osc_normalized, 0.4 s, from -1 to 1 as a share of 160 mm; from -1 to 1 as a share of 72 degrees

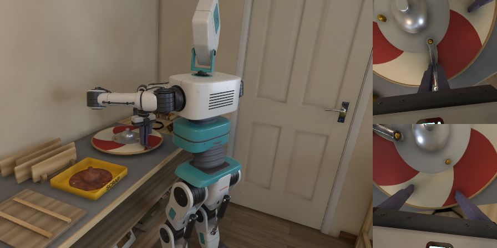R 558 7 39, 0 0 -100, 99 12 0, 128. L 364 127 44, 0 -1 -100, -11 -99 1, 12. Base. Camera -810 904 684, 68 -64 -35, -67 -74 5

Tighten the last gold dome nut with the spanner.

[0.000, 0.000, 0.000, 0.000, 0.000, 0.000, -1.00, 0.046, 0.136, 0.000, 0.000, 0.000, -0.237, 1.00, 0.000, 0.000, 0.000]
